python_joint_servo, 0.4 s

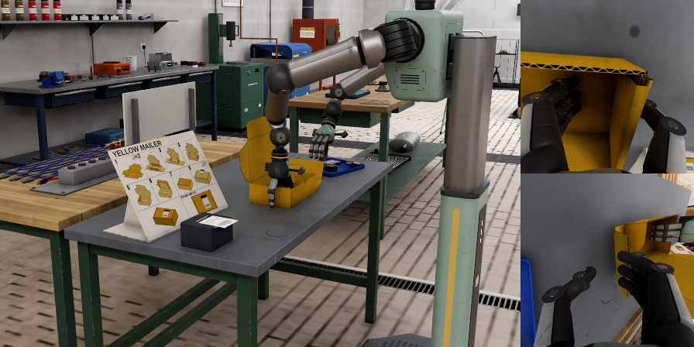R joints 71 54 -106 75 -42 35 24, 523 -271 100, -3 65 -76, -2 75 66, 32, tips 0 -26 145, 23 24 146, 0 23 147, -23 24 147. L joints 72 19 -111 78 -60 -13 62, 509 109 21, 2 1 -100, -5 100 1, 78, tips 0 49 145, 23 -48 146, 0 -47 147, -23 -48 147. Torso joints 876. Base. Camera -502 2035 661, 48 -85 -24, -87 -49 0
right.servo_j([1.234, 0.943, -1.843, 1.307, -0.726, 0.613, 0.421])
right.gripper.move(0.032)
right.move_thumb(0.000, -0.026, 0.145)
right.move_index(0.023, 0.024, 0.146)
right.move_middle(0.000, 0.023, 0.147)
right.move_ring(-0.023, 0.024, 0.147)
left.servo_j([1.255, 0.335, -1.940, 1.360, -1.046, -0.221, 1.079])
left.gripper.move(0.078)
left.move_thumb(0.000, 0.049, 0.145)
left.move_index(0.023, -0.048, 0.146)
left.move_middle(0.000, -0.047, 0.147)
left.move_ring(-0.023, -0.048, 0.147)
torso.move(0.876)
base.move(0.000, 0.000, 0.000)

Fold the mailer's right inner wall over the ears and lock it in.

right.servo_j([1.071, 0.862, -1.830, 1.058, -0.600, 0.891, 0.332])
right.gripper.move(0.026)
right.move_thumb(0.000, -0.024, 0.145)
right.move_index(0.023, 0.022, 0.146)
right.move_middle(0.000, 0.022, 0.147)
right.move_ring(-0.023, 0.022, 0.147)
left.servo_j([1.246, 0.312, -1.953, 1.341, -1.053, -0.243, 1.094])
left.gripper.move(0.079)
left.move_index(0.023, -0.050, 0.148)
left.move_ring(-0.023, -0.047, 0.147)
